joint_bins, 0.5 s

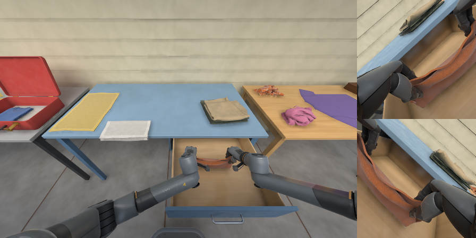R joints 17 78 -65 107 -3 -25 85, 496 -306 746, 8 2 -100, 98 17 8, 3, tips 17 30 125, 24 50 125, 6 50 125, -13 48 121. L joints 21 11 -63 89 -15 -65 66, 500 -83 745, 10 -3 -99, -98 17 -10, 5, tips 16 -32 125, 24 -53 125, 6 -54 125, -13 -48 121. Torso joints 657. Base. Head 0 43. Camera 133 0 1418, 73 0 -68, 0 -100 0

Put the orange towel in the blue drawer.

129 128 126 128 130 127 126 0 128 128 128 128 128 128 128 128 128 128 128 128 128 127 128 128 130 126 127 0 128 128 128 128 128 128 128 128 128 128 128 128 128 128 128 128 128 128
